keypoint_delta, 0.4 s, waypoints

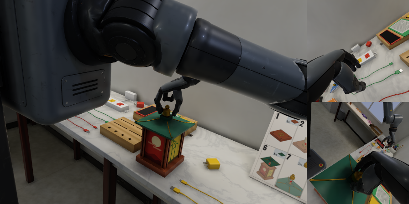R 83 313 726, 1 100 -1, -92 1 38, 33, tips 17 22 124, 26 72 125, 6 71 124, -13 40 66. L -287 328 1065, 0 100 -1, -54 -1 -84, 42, tips 16 -17 124, 26 -76 124, 6 -76 124, -13 -40 67. Base. Camera 537, 4 36 93, 99 -10 0

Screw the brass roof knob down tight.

R500499501500500548496499453t500499500i500500500m500500500r500500499 L500501500497499496502499504t500500500i500500500m500499500r500500500 B500500500
